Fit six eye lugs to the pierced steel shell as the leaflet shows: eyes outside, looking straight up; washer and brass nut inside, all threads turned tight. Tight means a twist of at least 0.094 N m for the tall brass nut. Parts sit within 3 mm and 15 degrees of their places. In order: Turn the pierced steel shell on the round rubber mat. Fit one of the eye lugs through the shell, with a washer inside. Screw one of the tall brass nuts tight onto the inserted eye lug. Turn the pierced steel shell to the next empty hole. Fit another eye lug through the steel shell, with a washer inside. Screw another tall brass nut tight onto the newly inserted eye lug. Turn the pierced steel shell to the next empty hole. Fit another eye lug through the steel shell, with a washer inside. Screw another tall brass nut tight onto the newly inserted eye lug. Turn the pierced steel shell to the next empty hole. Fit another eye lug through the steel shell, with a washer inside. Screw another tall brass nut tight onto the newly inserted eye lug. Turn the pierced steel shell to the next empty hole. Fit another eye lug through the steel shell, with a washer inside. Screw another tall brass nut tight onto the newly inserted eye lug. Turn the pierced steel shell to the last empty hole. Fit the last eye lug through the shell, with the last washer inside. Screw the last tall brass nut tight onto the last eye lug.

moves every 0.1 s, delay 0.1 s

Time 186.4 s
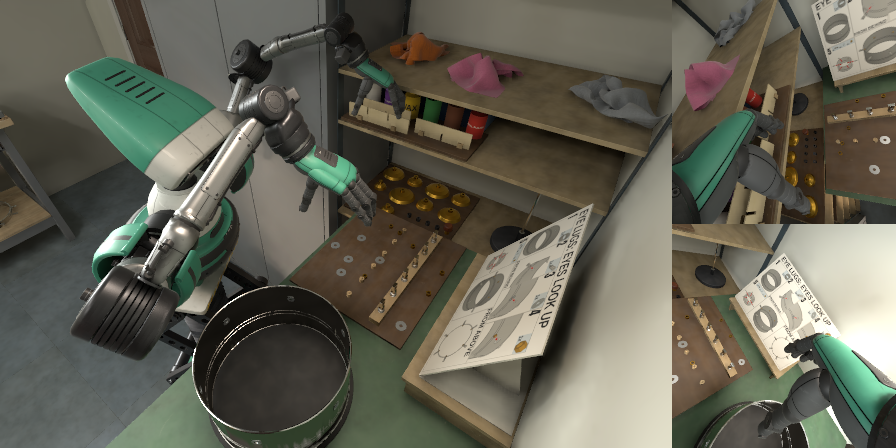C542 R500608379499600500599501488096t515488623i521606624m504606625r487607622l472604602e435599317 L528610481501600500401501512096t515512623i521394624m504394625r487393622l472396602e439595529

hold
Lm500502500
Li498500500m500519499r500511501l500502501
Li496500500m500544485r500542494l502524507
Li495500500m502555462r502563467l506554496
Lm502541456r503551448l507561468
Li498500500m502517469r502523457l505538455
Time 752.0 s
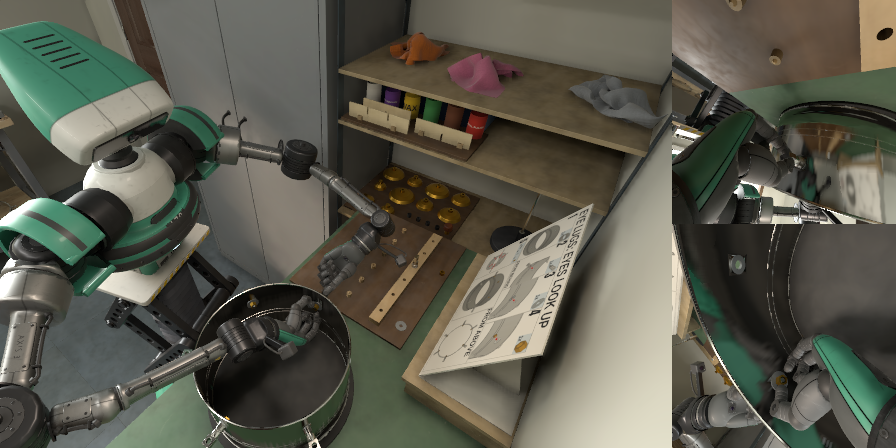C542 R488680377550500586532593481010t517529606i518565608m507543574r490541566l479539559e388637296 L496679386450501414557425466000t515462623i517447625m507455563r490457556l478458551e474647480

R499501500490500484500 L499499499516500528500
R500500500493501488500 L499500499511500519500
R500499499496501493500 L499500500506500510500
Lt502492498i501507498r499499499
L500500500t502496499i501503499r499500500
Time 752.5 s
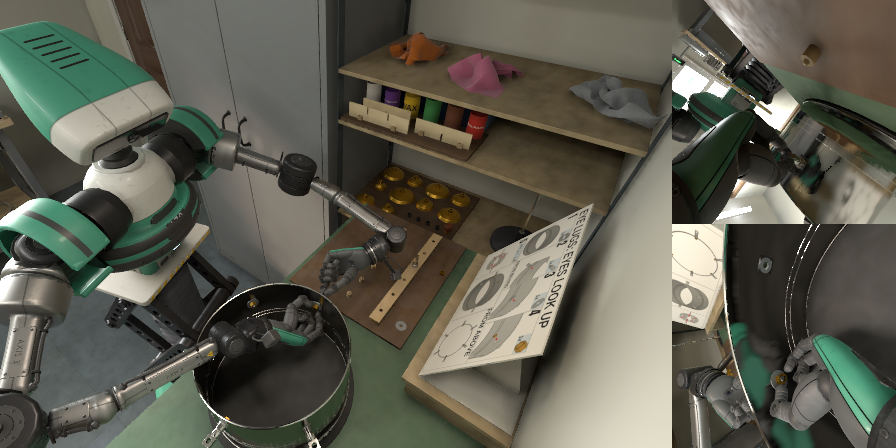C542 R488680377551500586551581470010t517529606i518565608m507543574r490541566l479539559e384641296 L495679386449501414579460453000t515462623i517447625m507455563r490457556l478458551e473648463

Lm500500501l501500501
Lr500501501
Li500505499r500500501l501501501
hold
hold
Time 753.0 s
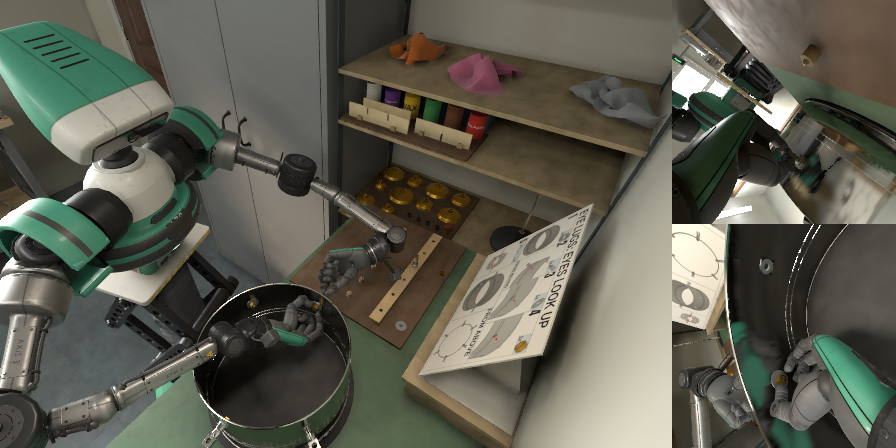C542 R488680377551500586551581470010t517529606i518565608m507543574r490541566l479539559e384641296 L495679386449500414579460453000t516462624i516446626m507455564r490458557l479459552e473648463

hold
R500500500501500502500t500502500i500498500e499503500 L500500500499500499500
R500500500502500504500t500505500i500495500e500502500 L500500500499500498500
R499501500503500504500 L500500500498500498500e502496504
R500499500503500504500i501495500 L500499500498500498500e502495504
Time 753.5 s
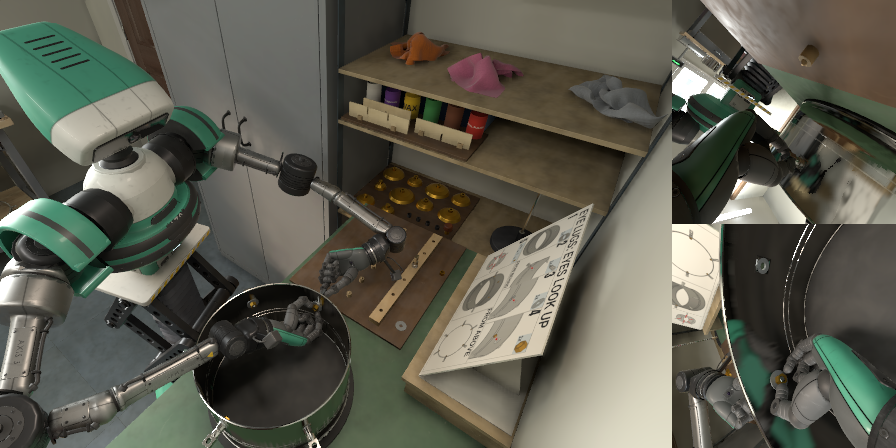C542 R488680377551500586548583472005t517532607i518561608m507543574r490541566l479539559e384642296 L495679386449500414578457454000t516462624i516446626m507455564r490457557l479459552e474648464

Rt501497500i501495500 L500499500498500497500e501498503
R500500500501500503500i501495500e500500500 L500500500498500496500
R500500500503500505500t501500499i500499499 L500500500496500492500
R500499501505500508500t500504498i500498498m500500499r500500499l500501499 L500500500492500487500
R500498500507500512500t500508497i500496497m500500497r500500497l501500497 L500499500487500480500
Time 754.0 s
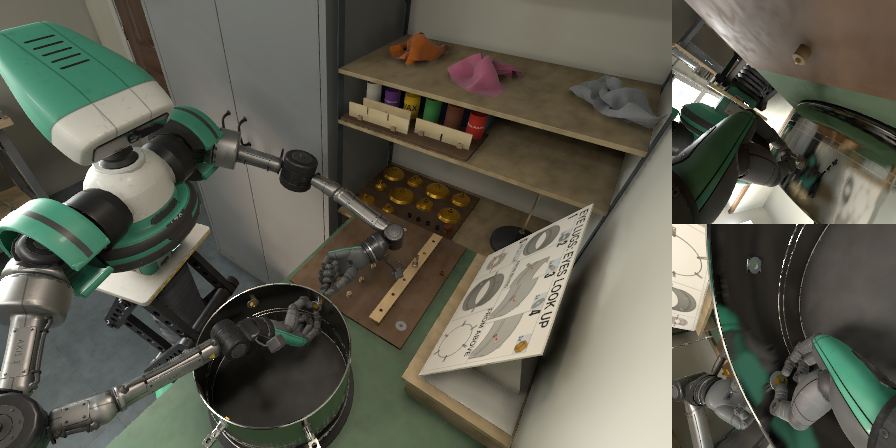C542 R488680377551500586541588476004t518531606i519557608m507543574r490541566l479539559e385641296 L496679386449500414573448456000t516462624i516446626m507455564r490457557l479459552e474647466

R500499500509500516500i501494497 L499500501484500473500
R500499500511500519500t501507497i502492496m500500497r500500497l501500497 L499500501480500468500t499495498i501505498m500500501r500500501
R500499500512500521500m500500497r500500497 L500500500478500464500i501506497e494498543
R500499500513500522500m500500497l500500498 L501500499477500463500t498493498i501507497r500500499
R500499500514500522500m500500497r500500497l500500498 L501500499477500463500t499491497i502509497m500500499l500499499
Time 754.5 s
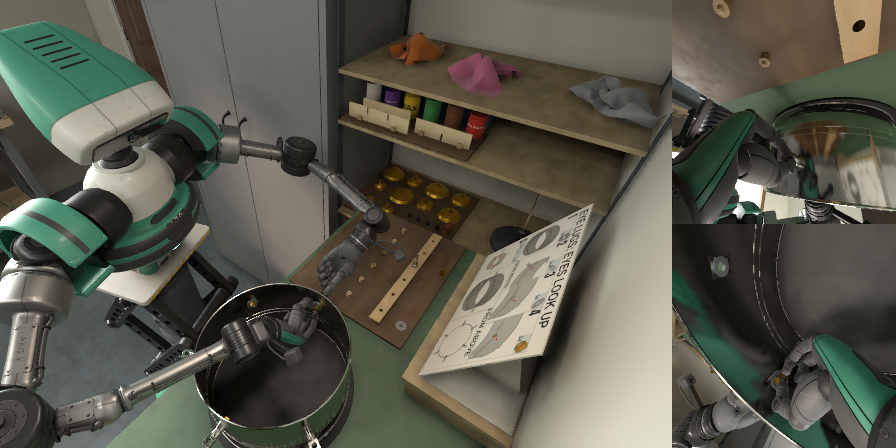C542 R488680377551501586511599492002t518533606i520557608m507543569r490540561l479539555e388639296 L495679386449500414533407481000t516462624i516446625m507455565r490458558l479459552e473647484

R501499500514500522500 L501500500477500463500t500490497i502510497
R501499500513500522500m500500497r500501497l500501498 L500499500477499463500t500489496i502511496m500500498r500499499
R501499500513500522500 L500499499477499463500t500487496i502512495e483508530
R501499500514500522500 L501499499477500463500
R501499500514500522500i500492496m500501498r499501498l500501499 L500499499477500463500
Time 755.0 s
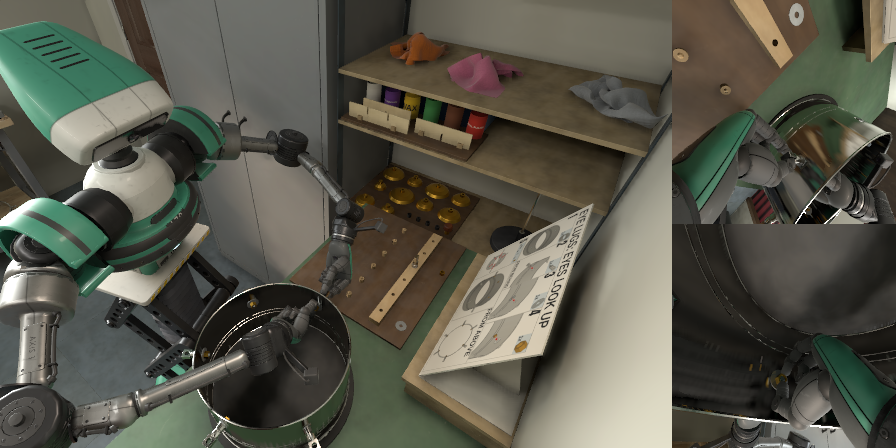C542 R488679377551500586472595516002t518534606i520557608m507543565r490541558l479540552e393641298 L496679386449500414466408520000t516462624i517447625m507455563r490457556l478458551e465651502

R501499500513500522500 L500500499476499463500t500488495
R501499500513500522500 L500499498476500463500
R501500500513500522500 L500499499476500464500
R501500500512500520500e513504507 L500498499478500467500
R501500500511500518500 L500499499480499470500
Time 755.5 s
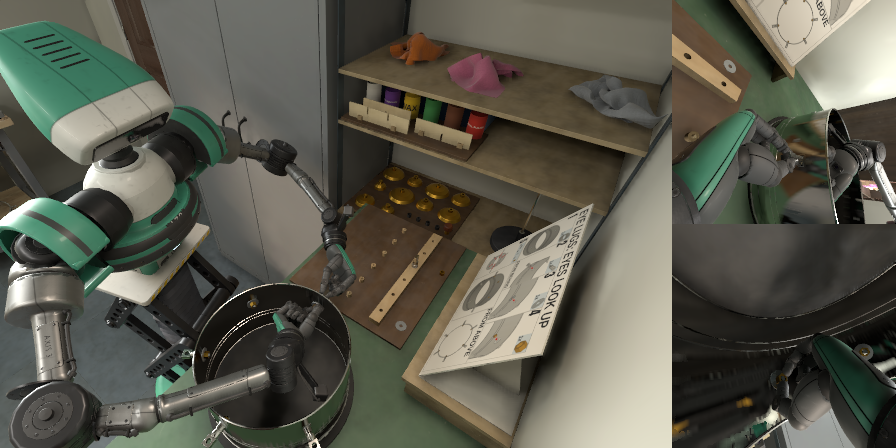C542 R488678377550500586439571535002t518534606i518557608m507544563r490542556l478541551e399644301 L496679386448501414420462547000t515461623i517446625m507455563r490457556l478458551e454663508

R501500500509500514500 L500500499484499477500
R500500500506500510500 L500501500488500484500
R500500500503501506500 L499500500493500491500t501491497i501510496r500500499
Lt501495499i500506498
R500500500500500500500 Lt501496499i500504499m500500501r500501500
